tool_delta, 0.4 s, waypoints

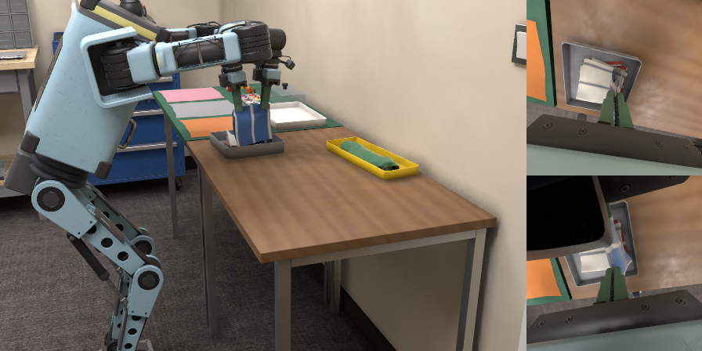R -85 450 1901, 12 99 4, 35 0 -94, 2. L -3 449 1932, -12 99 -5, 34 0 -94, 4. Base. Camera 1381, 0 34 94, 100 1 0

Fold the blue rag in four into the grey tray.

R500500500500500500499 L500500500500500500497 B500500500
